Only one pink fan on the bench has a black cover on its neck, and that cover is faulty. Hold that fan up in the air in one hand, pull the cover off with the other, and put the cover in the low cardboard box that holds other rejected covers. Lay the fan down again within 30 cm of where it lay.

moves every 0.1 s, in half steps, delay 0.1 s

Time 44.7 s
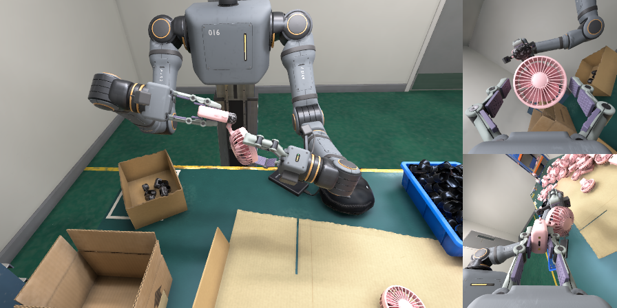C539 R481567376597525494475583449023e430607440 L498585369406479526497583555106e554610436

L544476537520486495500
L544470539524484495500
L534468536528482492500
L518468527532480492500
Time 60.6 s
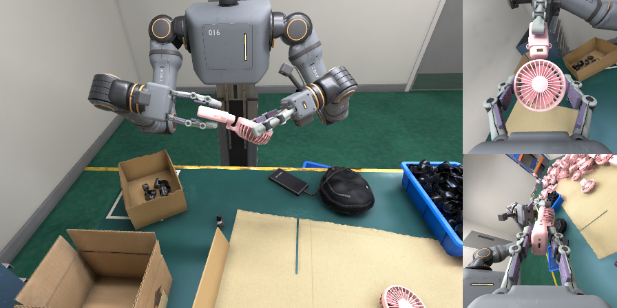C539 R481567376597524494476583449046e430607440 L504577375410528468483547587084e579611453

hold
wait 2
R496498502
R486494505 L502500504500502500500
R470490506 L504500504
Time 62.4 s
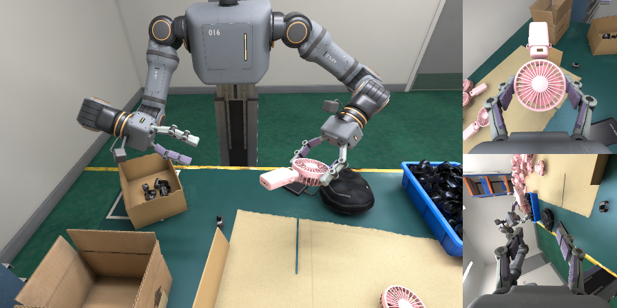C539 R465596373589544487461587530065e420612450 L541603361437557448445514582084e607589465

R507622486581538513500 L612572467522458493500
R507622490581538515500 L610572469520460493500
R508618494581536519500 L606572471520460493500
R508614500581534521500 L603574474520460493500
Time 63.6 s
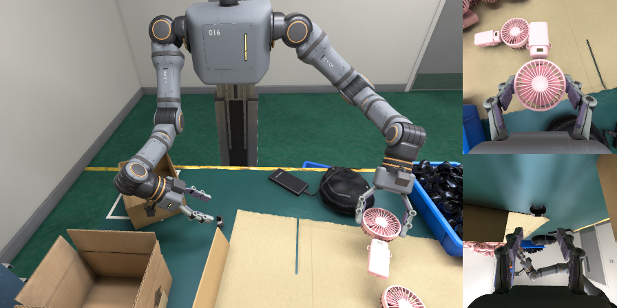C539 R470641371571569513485497599065e435611445 L582636348474579445409499541084e600597461

R498498502
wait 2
R496498502500500500500
L496494502
R496498500
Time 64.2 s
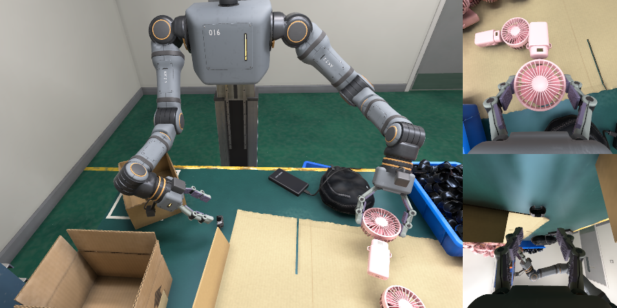C539 R470642371571569513485497599065e435611445 L582636348474579445409499541084e600597461

hold
hold
hold
R502506504
R506516504
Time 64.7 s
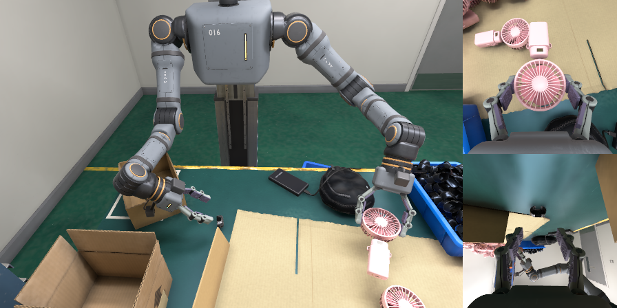C539 R469642371571569513485497599065e435611444 L582636348474579445409499541084e599597461

R514530505
R520542505498500500500
R522546507
R522546507
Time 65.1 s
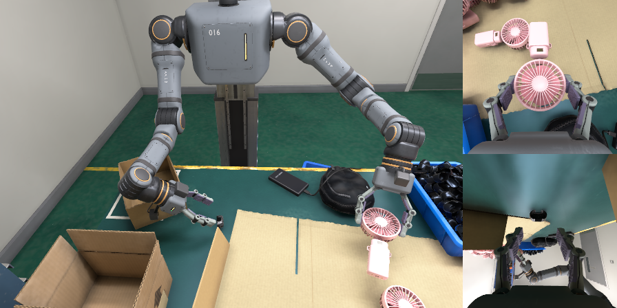C539 R472647371571569513485497599065e437611445 L582636348474579445409499541084e599597461

R518538505
R514532505
R510522503498502500500
R506514504
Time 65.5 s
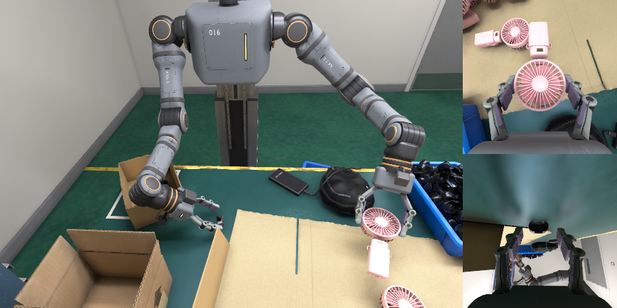C539 R476655372571569513485497599065e439612446 L582636348474579445409499541084e599597461

R502506502
hold
hold
R498498502500500500464
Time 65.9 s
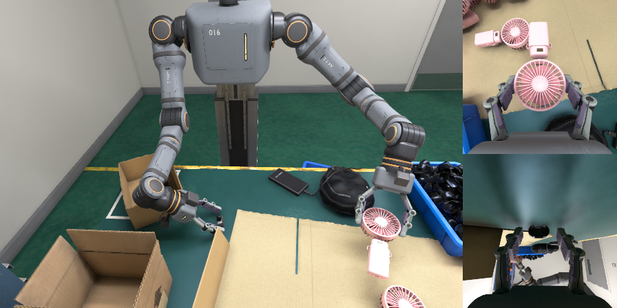C539 R477656372571569512485498599065e439612446 L582636348474579445409499541084e599597461

hold
hold
hold
hold
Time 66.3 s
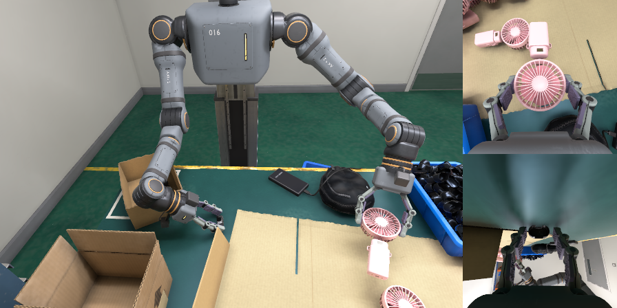C539 R477656372571569512485498599040e439612446 L582636348474579445409499541084e599597461

hold
hold
hold
R496490502
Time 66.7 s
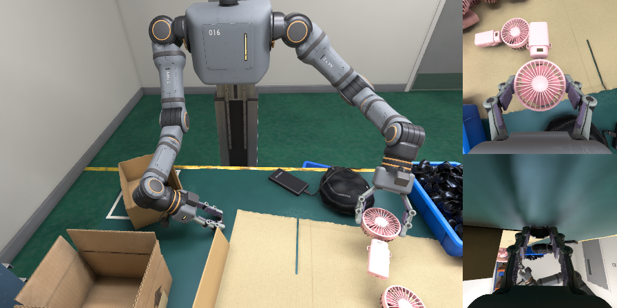C539 R477656372571569512485498599039e439612446 L582636348474579445409499541084e599597461

R494478502498500500500
R488452505490496499500
R482428507480492499500
R471406512460484498500
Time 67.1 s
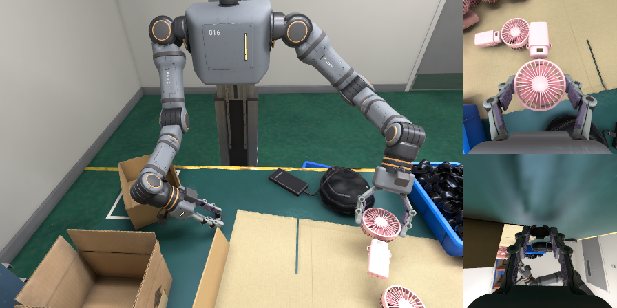C539 R475649372571570509484503599039e439613448 L582636348474579445409499541084e599597461

R459392517444478499500
R442392528432472504500
R430396538428468508500
R421408547429462514500
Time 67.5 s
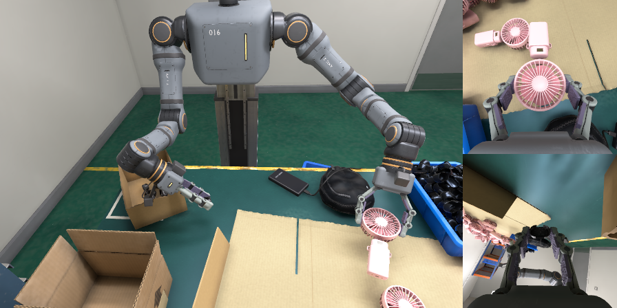C539 R466631376569572493469538587039e432617457 L582636348474579445409498541084e599597461

R417420555433458518500
R414432565439452524500
R412444574446448529500
R411456580454442535500
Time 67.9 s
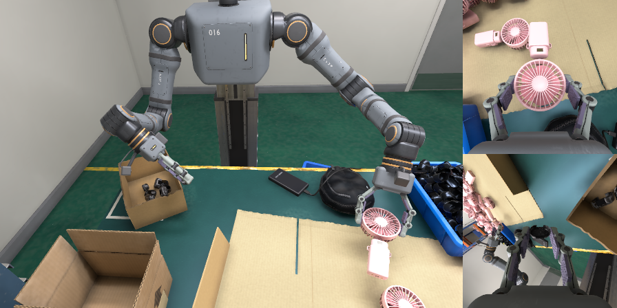C539 R451618386562576481443560556039e413617466 L582636348474579445409499541084e599597461

R407468584460438541500
R403480586471434544500
R399492590479432549500
R395504591487430553500
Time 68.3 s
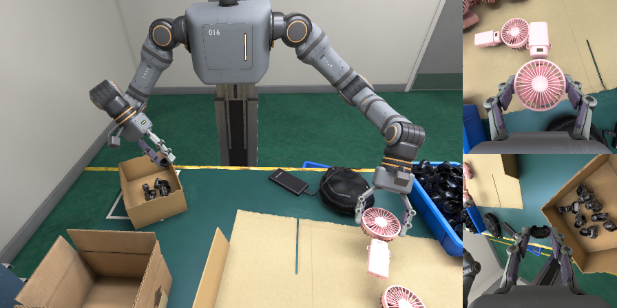C539 R433615402544589487412545511039e387604477 L582636348474579445409499541084e599597461

R391514591495428554500
R395526587501430554500
R403532580507434552500
R424530565509446544500
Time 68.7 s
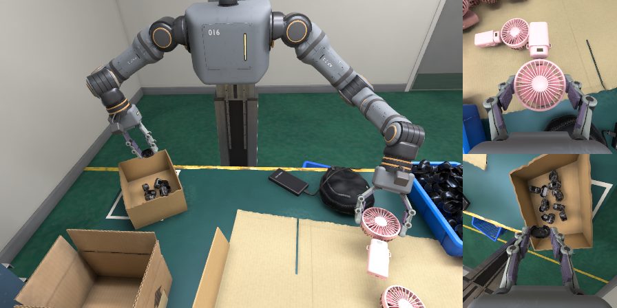C539 R417619415520598498405519477039e369581486 L582636348474579445409499541084e599598461

R447522547508462532500
R470512528503478518500
hold
hold
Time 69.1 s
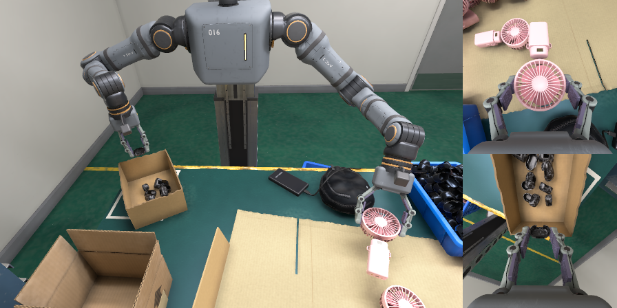C539 R411622421506600503408506460039e366572488 L582636348474579445409499541084e599598461

hold
hold
R500512504
R500526504500498498500
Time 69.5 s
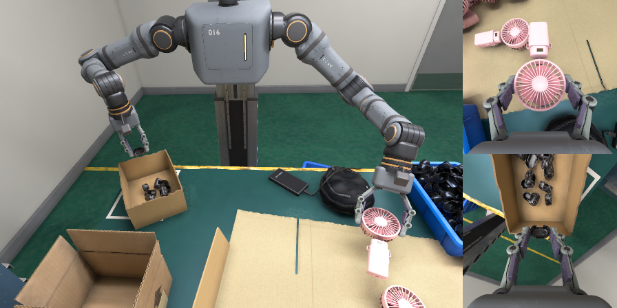C539 R411622421506600503408506460039e366573489 L582636348474579445409499541084e599598461

R502552506500494496500
R504572506500492494500
R504586506500492494500
R504590506500494496500
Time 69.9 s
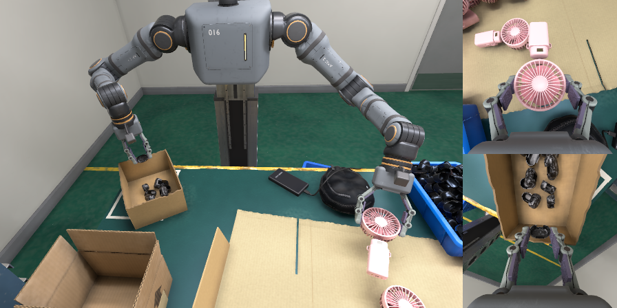C539 R411636421509599504411510456039e372587492 L582636348474579445409499541084e599598461

R504586506502496498500
R506578506502498500500
R504564506504498502500
R502548506
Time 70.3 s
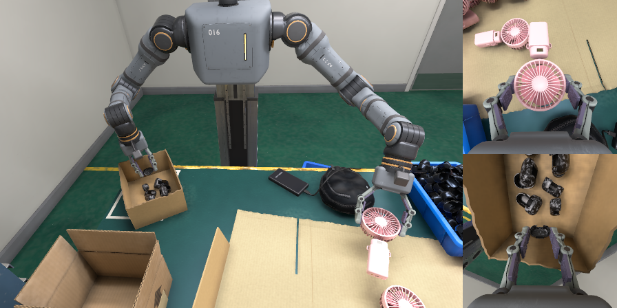C539 R412648422510599506411511455039e385603496 L582636348474579445409499541084e599598461

R500530504
R500518504500500500516
hold
hold
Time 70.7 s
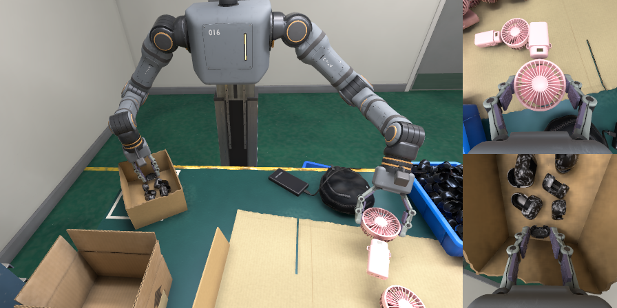C539 R412653422510599506412511455043e390607497 L582636348474579445409499541084e599598461

R498500502
hold
hold
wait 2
R498486500 L498506502
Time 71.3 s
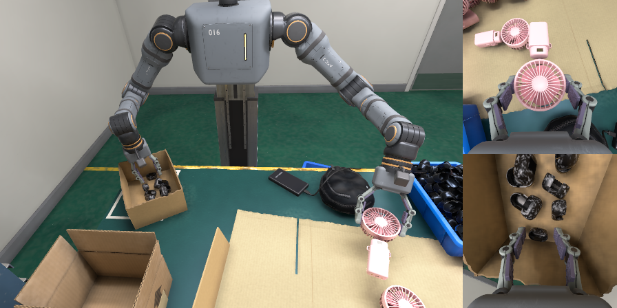C539 R412653422510599506412511455055e390607497 L582636348474579445409499541084e599598461

R498472500 L498520502
R498448500498500500500 L498538500
R496428500496500500500 L500554500500500500500
R494412500496502502500 L498560500
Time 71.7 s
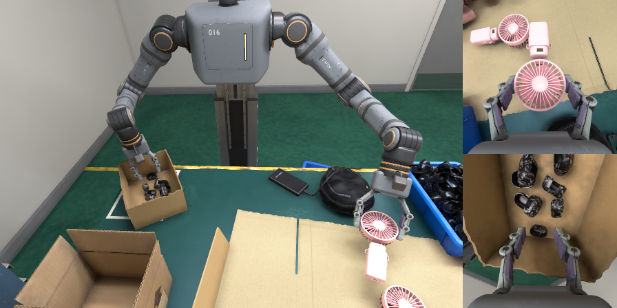C539 R412644421509599505411510455055e383601496 L581644348474579445409498541084e596601461

R494404500496504502500 L500558502
R494402500498508504500 L500546502500500498500
R492406500500508504500 L500534502
R494424502500508504500 L500520502
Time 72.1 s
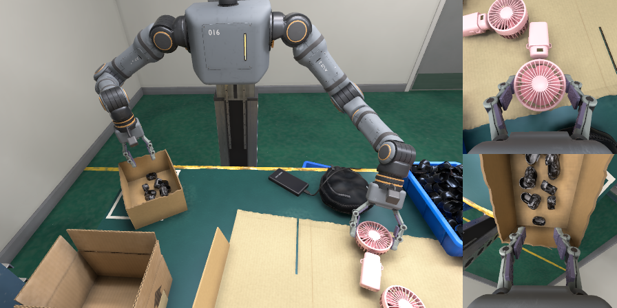C539 R411627421506600503409507458055e370582491 L581652348474580445409499542084e592604460

R494446502500506502500 L500512502500500500522
R496470502
hold
hold
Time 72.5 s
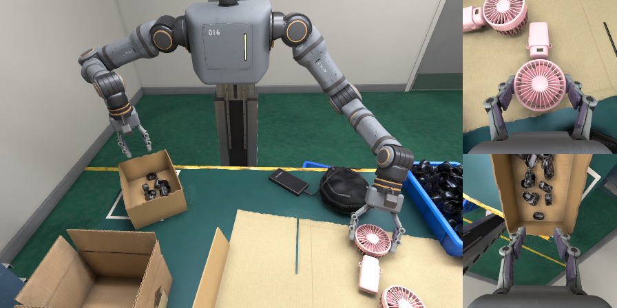C539 R410622421505600503409506460055e365571489 L581653348474580446409499542091e591605460

hold
R500498504
hold
hold
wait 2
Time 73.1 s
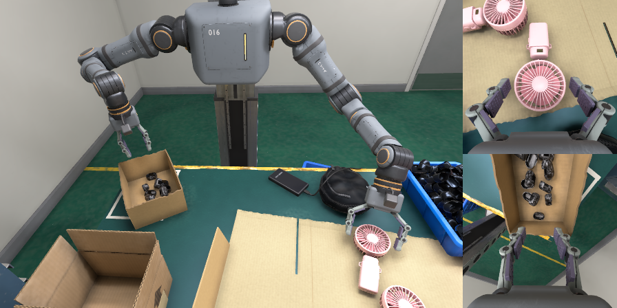C539 R411622421506600503409507460055e365571489 L581653348474580445409499542106e592605460

hold
hold
L502500502
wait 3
L500488504
L500476508
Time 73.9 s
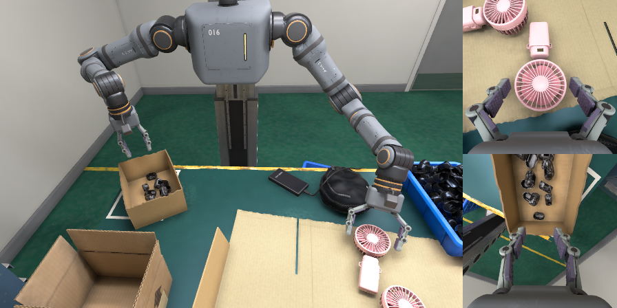C539 R411622421506600503409507460055e365571489 L582653348474580445409499542106e592605460

L505452514
L507430520
L511408523
L512396527
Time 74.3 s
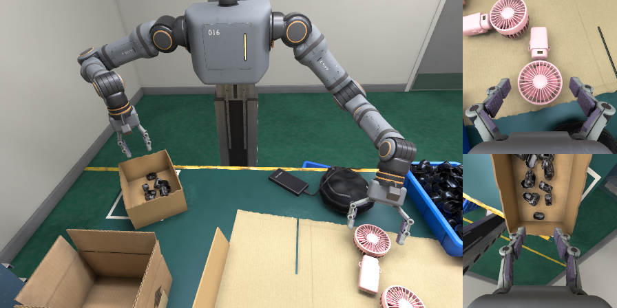C539 R411622421506600503409507460055e365571489 L583643350474580445409499541106e599599463

L514390529
L512392529
L507412524
L505436518
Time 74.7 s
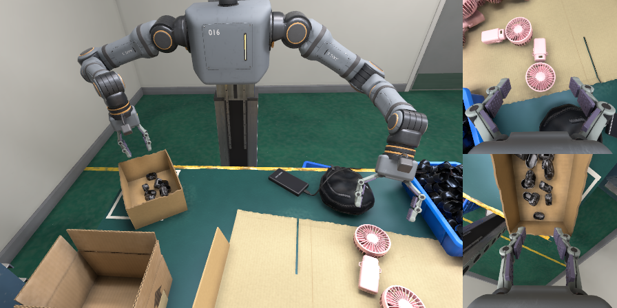C539 R411622421506600503409507460055e365571489 L585626354475580445409499541106e612580467

L503464510
hold
hold
hold
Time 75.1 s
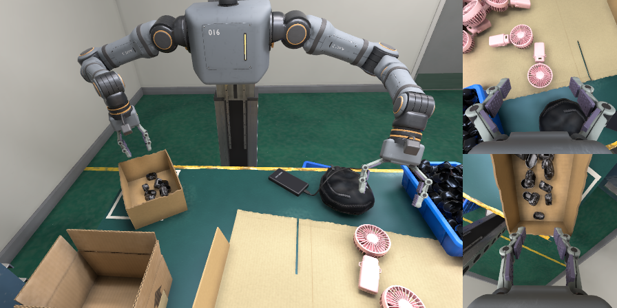C539 R411622421506600503409507460055e365571489 L585620356474580446409499541106e615573467

hold
hold
hold
hold
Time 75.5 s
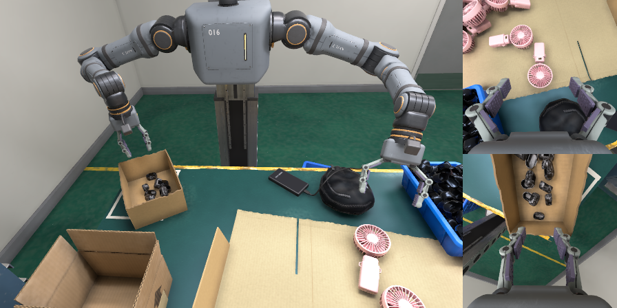C539 R411622421506600503409507460055e365571489 L585620356474580445409499542106e615573467

hold
hold
hold
hold
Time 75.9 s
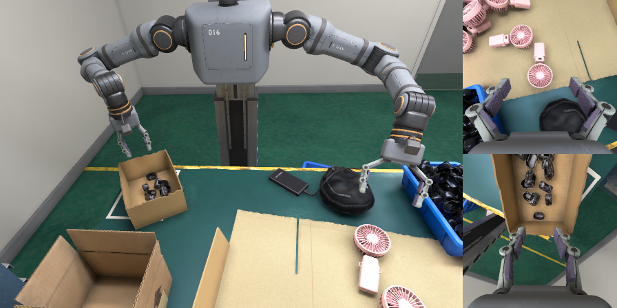C539 R411622421506600503409507460055e365571489 L585620356474580445409499542106e615573467

done
